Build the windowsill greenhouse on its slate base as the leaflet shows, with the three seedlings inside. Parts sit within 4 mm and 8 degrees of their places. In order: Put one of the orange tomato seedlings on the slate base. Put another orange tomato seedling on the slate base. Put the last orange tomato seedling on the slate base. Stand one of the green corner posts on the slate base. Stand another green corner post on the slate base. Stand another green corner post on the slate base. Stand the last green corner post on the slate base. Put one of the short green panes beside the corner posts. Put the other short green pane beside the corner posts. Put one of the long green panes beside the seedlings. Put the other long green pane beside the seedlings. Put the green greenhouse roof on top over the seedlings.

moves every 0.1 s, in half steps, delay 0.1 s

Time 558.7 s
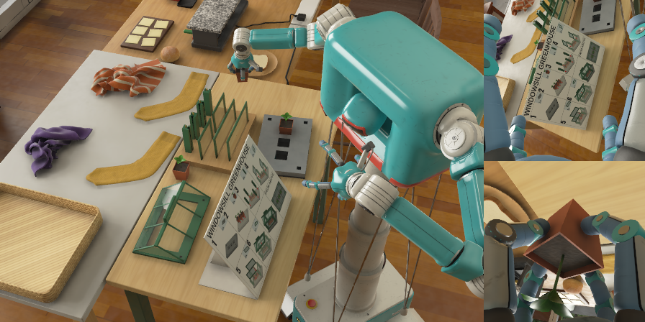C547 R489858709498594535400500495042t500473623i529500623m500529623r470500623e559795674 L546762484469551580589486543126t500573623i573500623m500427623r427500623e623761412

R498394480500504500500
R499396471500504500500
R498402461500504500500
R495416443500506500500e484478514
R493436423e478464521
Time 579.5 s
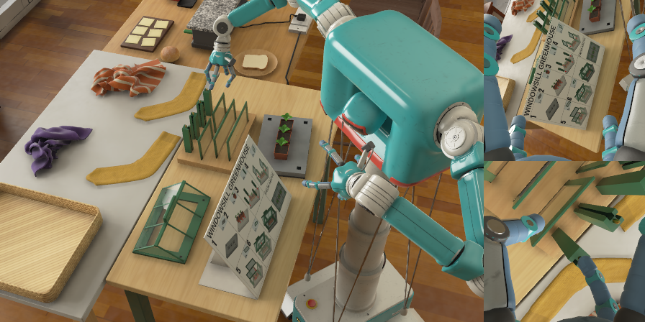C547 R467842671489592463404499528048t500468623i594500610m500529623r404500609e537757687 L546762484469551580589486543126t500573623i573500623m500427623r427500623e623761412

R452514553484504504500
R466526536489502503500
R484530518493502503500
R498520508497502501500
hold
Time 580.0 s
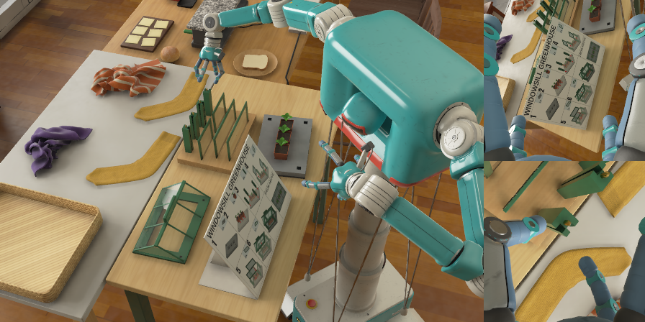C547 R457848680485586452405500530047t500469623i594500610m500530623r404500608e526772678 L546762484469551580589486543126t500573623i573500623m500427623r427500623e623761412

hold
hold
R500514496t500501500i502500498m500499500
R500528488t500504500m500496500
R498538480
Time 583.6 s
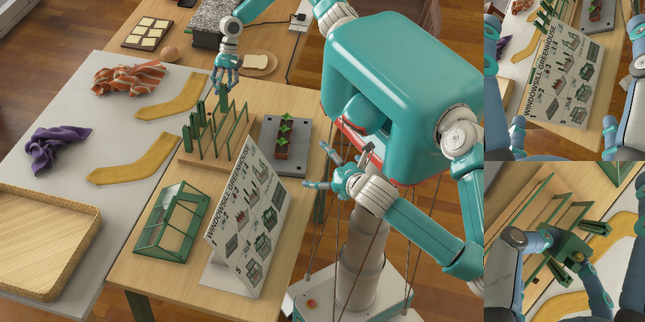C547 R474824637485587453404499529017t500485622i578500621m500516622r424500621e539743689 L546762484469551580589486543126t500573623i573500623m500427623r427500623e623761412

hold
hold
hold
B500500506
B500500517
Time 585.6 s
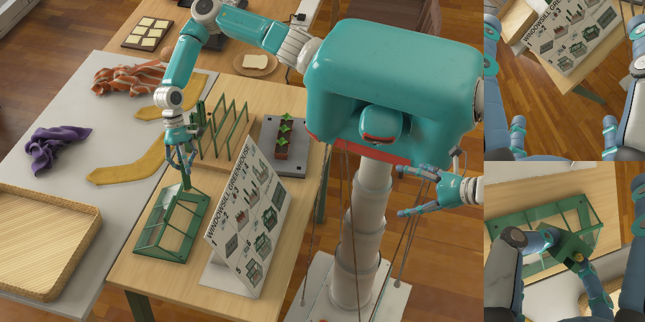C547 R445825548517587453406499466017t500485622i575500622m500516622r424500621e466744629 L593762468428551547547486587126t500573623i573500623m500427623r427500623e698761455

R501498503 B496519520
L498498499 B496519510
B489520505
R501496505 B477520504
B465518516
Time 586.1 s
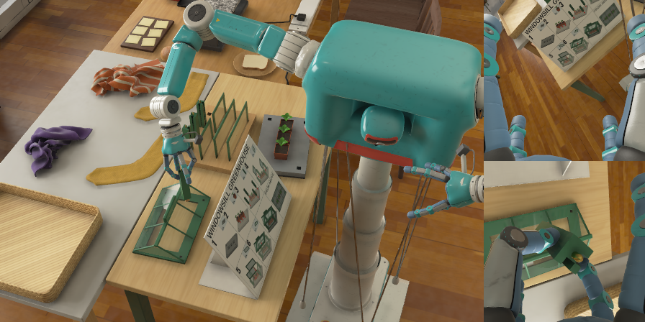C547 R445826544518587454407500463017t500485622i575500622m500516622r424500621e464744627 L596762468426551544544486589126t500573623i573500623m500427623r427500623e701761460

B455516523
B447515523
B441513523
B437512523
B438511523
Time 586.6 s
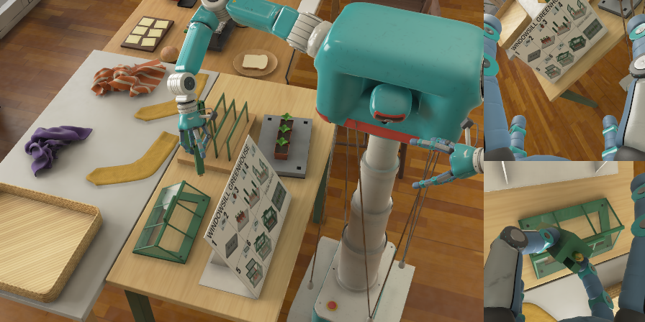C547 R456825570518587453407500464017t500485622i575500622m500516622r424500621e476744652 L605762492427551545545486588126t500573623i573500623m500427623r427500623e710761481

B441510523
B447509523
B456509523
B467508523
B480508523
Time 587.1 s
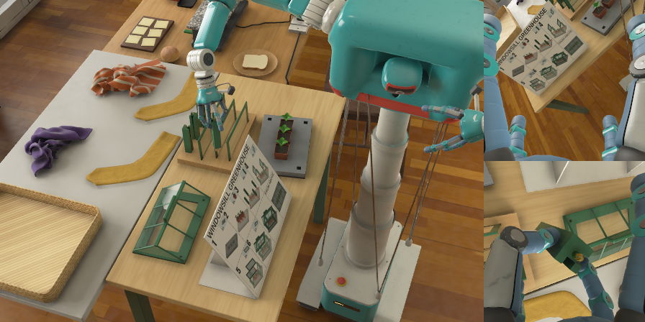C547 R468825598517587453407499464017t500485622i575500622m500516622r424500621e488744678 L618762520427551545545487588126t500573623i573500623m500427623r427500623e722761508

B492508521
R497500493 B498508508
B500507485
R498498503 B500507465
R501496510500502500500 L499496509 B500506449
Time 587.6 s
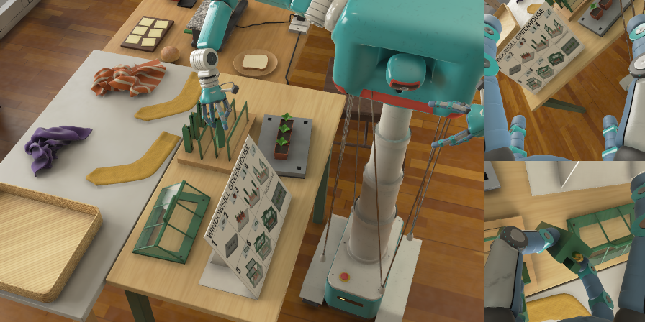C547 R471825598518587454407499462017t500485622i575500622m500516622r424500621e489744680 L621762522426551544543486589126t500573623i573500623m500427623r427500623e727761514

R503496507 B500505442
B500504433
R497500498 B500504426
R502498504 B500503422
B501500425
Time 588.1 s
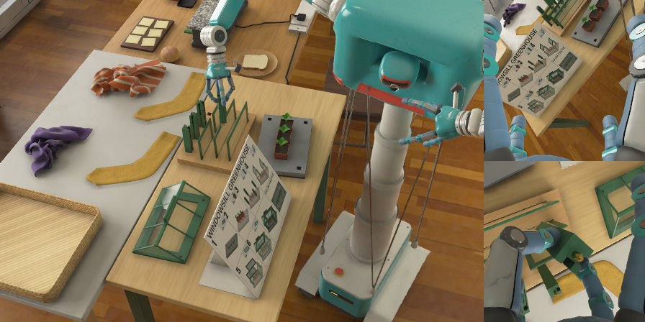C547 R473826631508587451401500484017t500485622i575500622m500516622r424500621e509743707 L603762524437551559562486577126t500573623i573500623m500427623r427500623e704761492

R500496500 L500498500 B501498427
B501498428
B501497433
B501495444
B501494456
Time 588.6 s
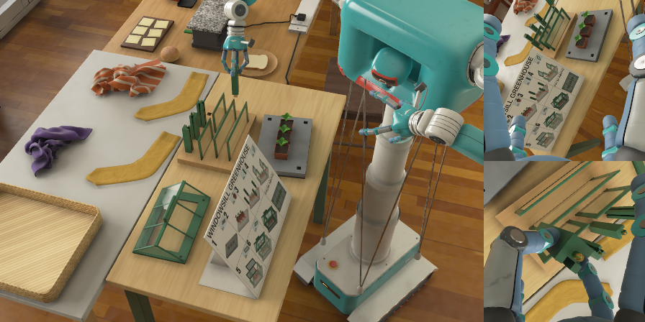C547 R485825668495587451401500510017t500485622i575500622m500516622r424500621e539744731 L583762531455551573580486559126t500573623i573500623m500427623r427500623e672761473

R497500498 B501493466
B500492478
L503498499
R502494497
R503496499 L506496501
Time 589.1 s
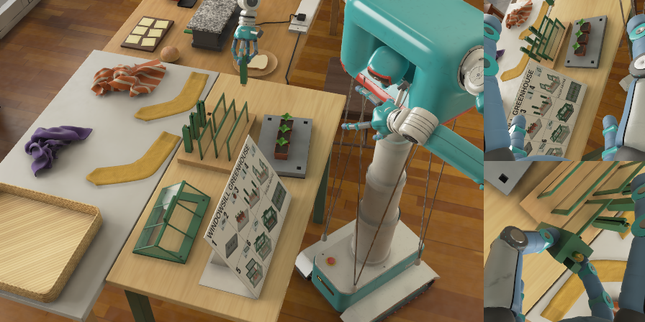C547 R492825680489587452402500520017t500485622i575500622m500516622r424500621e552744738 L575762534463551577585486550126t500573623i573500623m500427623r427500623e658761468

hold
hold
hold
hold
hold
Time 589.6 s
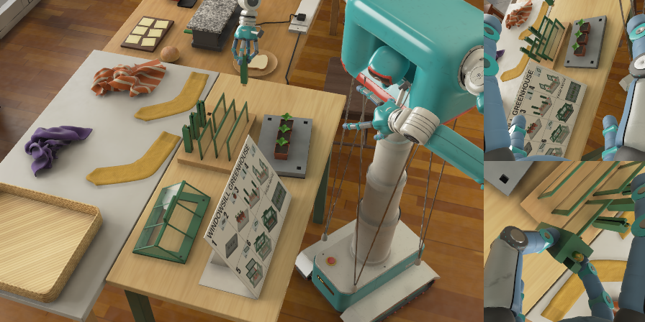C547 R492825680489587452402499521017t500485622i575500622m500516622r424500621e552743738 L576762534463551577585486550126t500573623i573500623m500427623r427500623e658761468

hold
hold
R501498475 B500500500
R502500447
R504500425
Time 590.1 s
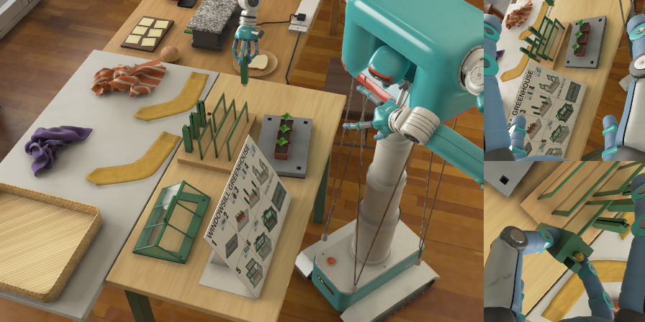C547 R492825678489587451402499521017t500485622i575500622m500516622r424500621e551743738 L576762534463551577585486550126t500573623i573500623m500427623r427500623e658761468

R505502407500498500500
R509502397
R514502401e459548475 Le500500500
R521502400498500499500
R524502402
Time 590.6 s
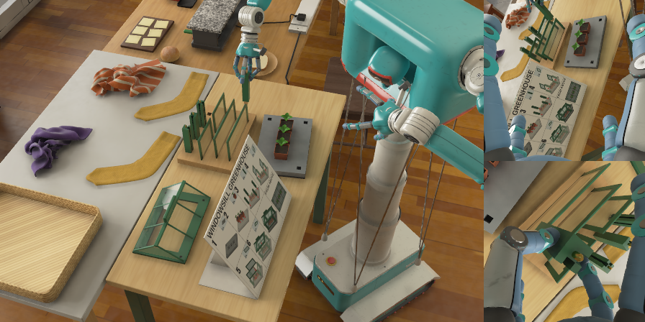C547 R494827653490587452402499519017t500485622i575500622m500516622r424500621e537745730 L576762534463551577585486550126t500573623i573500623m500427623r427500623e658761468

R527504402500498500500
R533506403
R543506409
R556506415498498499500
R567506424
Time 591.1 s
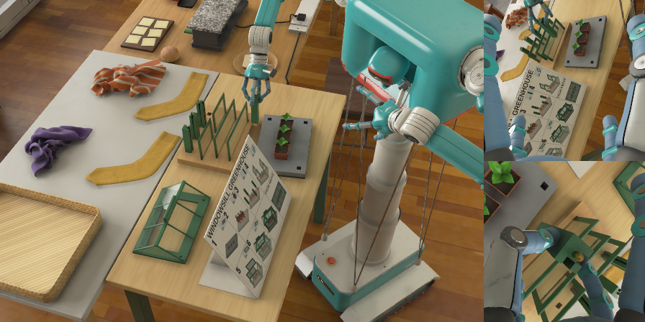C547 R502829626490587451402499519017t500485622i575500622m500516622r424500621e529769720 L576762534463551577585486550126t500573623i573500623m500427623r427500623e658761468

R577508432
R582510442500498500500
R587512450
R587520453
R581534456
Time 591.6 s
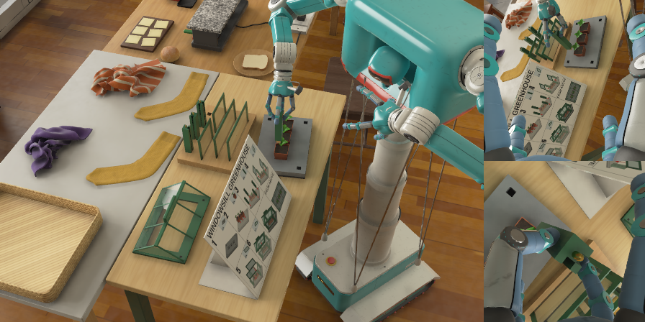C547 R523832608491587451401500517017t500485622i575500622m500516622r424500621e530789706 L576762534463551577585486550126t500573623i573500623m500427623r427500623e658761468

R564558464
R545574476501498498500
R526566488
R509550496e517512499
R503526499e506502501
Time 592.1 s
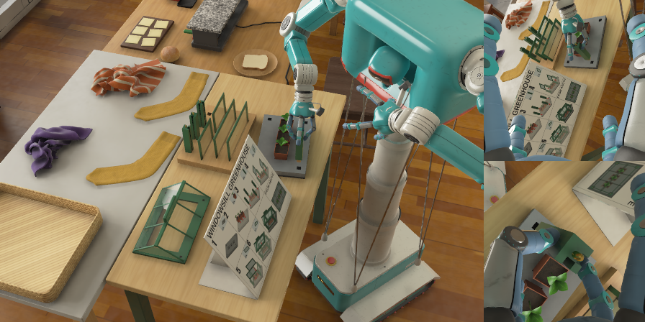C547 R539848599492587451401500516017t500485622i575500622m500516622r424500621e540804697 L576762534463551577585486550126t500573623i573500623m500427623r427500623e658761468

R502506501e502500501
Re501500503
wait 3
R500496500
hold
R500496500
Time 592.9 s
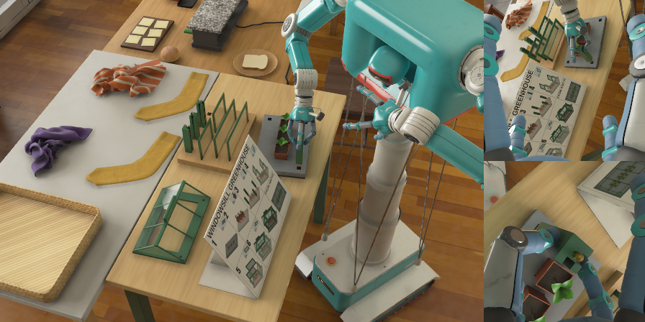C547 R539851599492587451401500516017t500485622i575500622m500516622r424500621e540804697 L576762534463551577585486550126t500573623i573500623m500427623r427500623e658761468

hold
hold
R501506498499500502500
R504514498501502503500
R504514498
R503510499
